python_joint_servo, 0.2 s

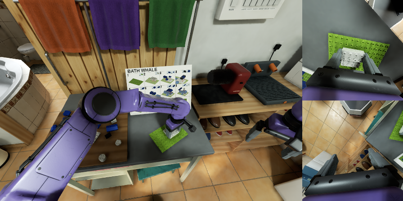R joints 151 96 52 128 43 144 -171, 350 -376 237, 0 0 -100, 50 86 0, 94. L joints 108 -13 48 67 -32 -69 120, 500 -91 38, 0 0 -100, -63 78 0, 62. Torso joints 759. Base. Camera 132 6 638, 71 5 -70, 7 -100 0
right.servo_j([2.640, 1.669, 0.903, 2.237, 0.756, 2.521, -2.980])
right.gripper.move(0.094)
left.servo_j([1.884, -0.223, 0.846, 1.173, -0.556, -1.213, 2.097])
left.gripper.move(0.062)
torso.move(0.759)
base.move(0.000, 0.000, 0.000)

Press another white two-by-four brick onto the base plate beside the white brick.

right.servo_j([2.640, 1.670, 0.903, 2.237, 0.755, 2.521, -2.981])
left.servo_j([1.867, -0.231, 0.835, 1.162, -0.565, -1.199, 2.091])
left.gripper.move(0.052)
